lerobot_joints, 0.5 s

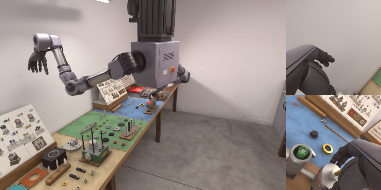R joints -14 52 82 72 -38 -30, 384 -574 906, -1 -1 -100, 98 21 -1, 55, tips 15 12 124, 24 82 125, 5 82 125, -11 40 66, -27 38 59. L joints 56 27 95 27 -114 3, 592 424 1370, 0 0 -100, -100 0 0, 96, tips 15 12 123, 26 -105 124, 5 -106 125, -16 -106 122, -40 -102 103. Torso joints 789. Base. Camera -589 918 1618, 56 -75 -35, -80 -60 0
{"right_j1.pos": -13.8, "right_j2.pos": 51.8, "right_j3.pos": 81.8, "right_j4.pos": 71.9, "right_j5.pos": -37.9, "right_j6.pos": -30.2, "right_grip.pos": 57, "right_thumb_x.pos": 15.2, "right_thumb_y.pos": 11.9, "right_thumb_z.pos": 124.4, "right_index_x.pos": 23.7, "right_index_y.pos": 81.7, "right_index_z.pos": 125.2, "right_middle_x.pos": 5.0, "right_middle_y.pos": 81.7, "right_middle_z.pos": 125.3, "right_ring_x.pos": -11.3, "right_ring_y.pos": 40.1, "right_ring_z.pos": 66.0, "right_little_x.pos": -27.1, "right_little_y.pos": 37.7, "right_little_z.pos": 58.8, "left_j1.pos": 56.3, "left_j2.pos": 26.5, "left_j3.pos": 95.4, "left_j4.pos": 27.5, "left_j5.pos": -114.2, "left_j6.pos": 2.7, "left_grip.pos": 100, "left_thumb_x.pos": 15.0, "left_thumb_y.pos": 12.0, "left_thumb_z.pos": 123.1, "left_index_x.pos": 25.9, "left_index_y.pos": -105.4, "left_index_z.pos": 124.4, "left_middle_x.pos": 5.0, "left_middle_y.pos": -106.2, "left_middle_z.pos": 125.3, "left_ring_x.pos": -16.1, "left_ring_y.pos": -106.3, "left_ring_z.pos": 121.7, "left_little_x.pos": -39.7, "left_little_y.pos": -102.0, "left_little_z.pos": 103.2, "t1.pos": 788.6, "forward.pos": 0.0, "left.pos": 0.0, "turn_left.pos": 0.0}

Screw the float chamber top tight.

{"right_j1.pos": -8.6, "right_j2.pos": 52.7, "right_j3.pos": 75.8, "right_j4.pos": 85.3, "right_j5.pos": -46.1, "right_j6.pos": -52.5, "right_grip.pos": 50, "right_thumb_x.pos": 14.4, "right_thumb_y.pos": 11.7, "right_thumb_z.pos": 124.5, "right_index_x.pos": 23.4, "right_index_y.pos": 73.9, "right_index_z.pos": 125.3, "right_middle_x.pos": 5.0, "right_middle_y.pos": 76.7, "right_middle_z.pos": 124.9, "right_ring_x.pos": -11.3, "right_ring_y.pos": 40.1, "right_ring_z.pos": 66.2, "right_little_x.pos": -27.1, "right_little_y.pos": 37.8, "right_little_z.pos": 58.9, "left_j1.pos": 56.3, "left_j2.pos": 26.5, "left_j3.pos": 95.5, "left_j4.pos": 27.5, "left_j5.pos": -114.2, "left_j6.pos": 2.7, "left_grip.pos": 100, "left_thumb_x.pos": 15.0, "left_thumb_y.pos": 11.9, "left_thumb_z.pos": 123.1, "left_index_x.pos": 25.9, "left_index_y.pos": -105.4, "left_index_z.pos": 124.4, "left_middle_x.pos": 5.0, "left_middle_y.pos": -106.2, "left_middle_z.pos": 125.3, "left_ring_x.pos": -16.1, "left_ring_y.pos": -106.3, "left_ring_z.pos": 121.7, "left_little_x.pos": -39.7, "left_little_y.pos": -102.0, "left_little_z.pos": 103.2, "t1.pos": 788.6, "forward.pos": 0.1, "left.pos": -0.1, "turn_left.pos": 0.0}
